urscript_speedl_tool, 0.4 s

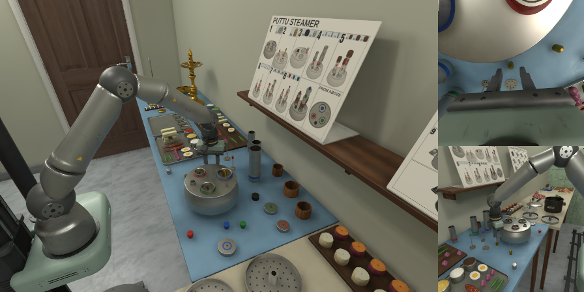R -54 615 838, 0 100 1, -99 0 14, 38. Base. Camera 1510, -2 52 85, 100 4 0

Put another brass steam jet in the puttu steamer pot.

speedl(in_tool([0.001, 0.000, 0.061, -0.01, 0.02, 0.00]), a=5)
rq_move(167)
set_base([0.000, 0.000, 0.000])
